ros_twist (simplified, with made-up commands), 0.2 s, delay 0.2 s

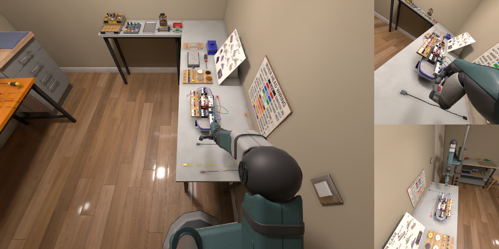R 138 626 164, -12 6 -99, 32 95 2, 0, tips 18 38 105, 19 56 106, 6 44 73. Base. Head 82 58. Camera -51 242 930, 7 52 -85, 99 -14 0

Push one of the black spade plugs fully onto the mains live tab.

twist: {linear: {x: -0.027, y: 0.020, z: -0.163}, angular: {x: 0.00, y: 0.00, z: 0.02}}
gripper: {position: 0.002}
thumb: {thumb_x: 0.000, thumb_y: 0.000, thumb_z: 0.000}
index: {index_x: 0.000, index_y: 0.000, index_z: 0.000}
middle: {middle_x: 0.000, middle_y: 0.000, middle_z: 0.000}
cmd_vel: {linear: {x: 0.000, y: 0.000}, angular: {z: 0.00}}
head: {pan: 0.00, tilt: 0.00}
